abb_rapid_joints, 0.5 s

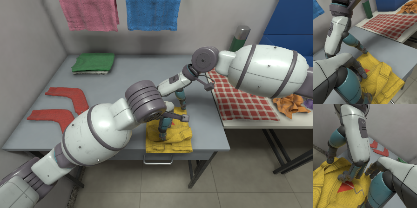R joints 103 46 -85 106 98 -55 -37, 653 -53 850, -1 -1 -100, 1 100 -1, 110, tips 21 -7 153, 30 123 154, 6 123 154. L joints 64 24 -50 130 29 -104 53, 541 -35 844, -17 -5 -98, -95 26 16, 45, tips 21 -25 153, 30 -91 154, 6 -90 155. Torso joints 406. Base. Head 0 49. Camera 225 0 1354, 66 0 -75, 0 -100 0
T_ROB_R: MoveAbsJ [103.3,45.9,-85.2,105.8,98.5,-55.5,-36.6], vmax, fine, tool0;
T_ROB_R: g_MoveTo 110.1;
T_ROB_R: Set_thumb [20.9,-7.1,153.5];
T_ROB_R: Set_index [29.9,123.5,154.2];
T_ROB_R: Set_middle [5.6,123.3,154.5];
T_ROB_L: MoveAbsJ [63.9,24.4,-50.1,129.9,29.4,-104.1,52.8], vmax, fine, tool0;
T_ROB_L: g_MoveTo 44.7;
T_ROB_L: Set_thumb [21.4,-25.3,153.0];
T_ROB_L: Set_index [29.7,-90.5,154.4];
T_ROB_L: Set_middle [6.0,-90.4,154.8];
Set_torso [405.8];
Set_base [0.0,0.0,0.0];
Set_head [-0.1,48.6];

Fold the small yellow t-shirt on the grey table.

T_ROB_R: MoveAbsJ [101.7,45.6,-85.5,105.0,97.5,-54.5,-37.4], vmax, fine, tool0;
T_ROB_R: Set_index [29.9,123.6,154.2];
T_ROB_R: Set_middle [5.6,123.5,154.5];
T_ROB_L: g_MoveTo 44.5;
T_ROB_L: Set_thumb [21.3,-25.5,153.0];
T_ROB_L: Set_index [29.7,-90.3,154.4];
T_ROB_L: Set_middle [6.0,-90.3,154.8];
